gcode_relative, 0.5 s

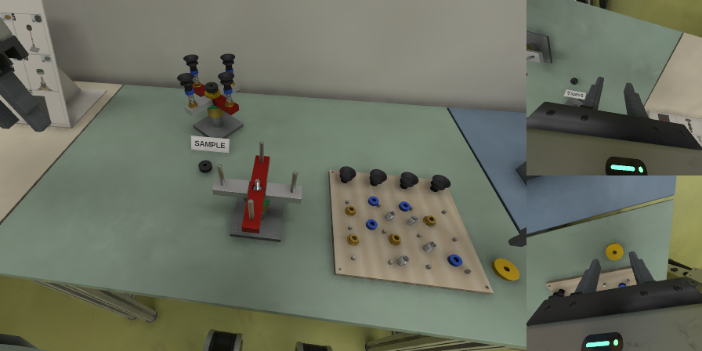R 307 -407 856, 0 0 -100, -100 0 0, 52. L 329 349 1052, 0 0 -100, 1 100 0, 37. Base. Camera 115 9 1249, 62 7 -78, 12 -99 0

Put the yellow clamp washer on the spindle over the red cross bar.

T1 G91 G1 X0.1 Y0.7 Z-28.9
